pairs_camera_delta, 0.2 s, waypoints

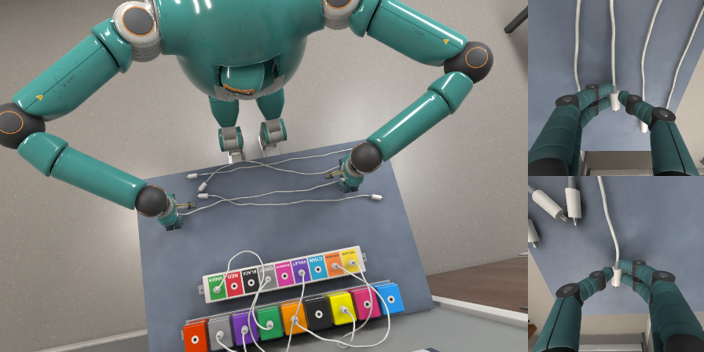R -265 114 966, -2 24 97, 17 96 -24, 6, tips 0 -11 145, 12 11 146, -12 13 147. L 246 7 994, 1 22 98, -20 -96 22, 7, tips 0 11 145, 12 -12 146, -12 -14 146. Base. Camera 992, 0 -26 -97

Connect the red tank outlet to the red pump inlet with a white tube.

R: position x=+3 y=-5 z=-29 rotation rx=-3.0 ry=+2.9 rz=+1.3 grip=-6 thumb thumb_x=+0 thumb_y=+16 thumb_z=-8 index index_x=+0 index_y=-12 index_z=-5 middle middle_x=+0 middle_y=-15 middle_z=-6 | L: position x=-7 y=-4 z=-29 rotation rx=+0.5 ry=-4.2 rz=+1.7 grip=-7 thumb thumb_x=+0 thumb_y=-17 thumb_z=-8 index index_x=+0 index_y=+12 index_z=-5 middle middle_x=+0 middle_y=+15 middle_z=-6 | base forward=+0 left=+0 turn_left=+0.0
